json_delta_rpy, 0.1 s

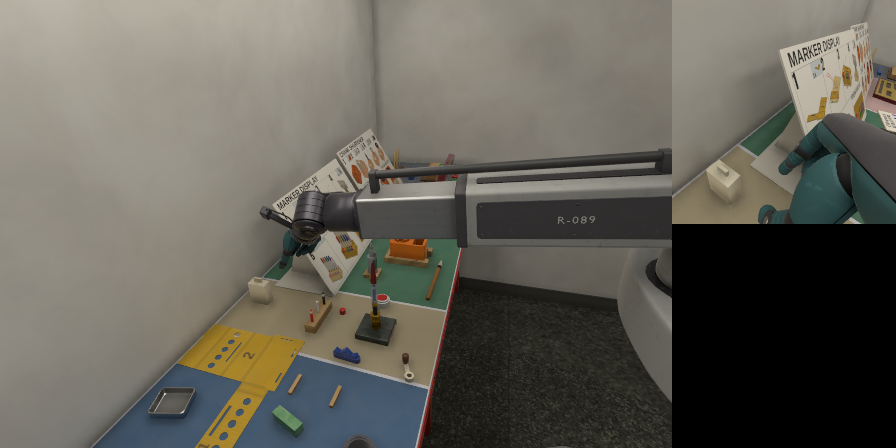R 799 -98 966, 48 8 -87, 18 -98 0, 18, tips 15 20 122, 15 71 123, 6 36 87, -9 31 79, -18 32 70. Base. Camera 397 574 1413, 33 -84 -43, -94 -32 -9

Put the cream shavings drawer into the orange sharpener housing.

{"arm": {"position": {"x": 12.5, "y": -2.1, "z": -15.7}, "rotation": {"roll": 0.0, "pitch": 0.6, "yaw": -3.5}, "grip": 0.11, "thumb": {"thumb_x": 0.0, "thumb_y": 2.8, "thumb_z": 0.0}, "index": {"index_x": -0.5, "index_y": -1.5, "index_z": 0.1}}}
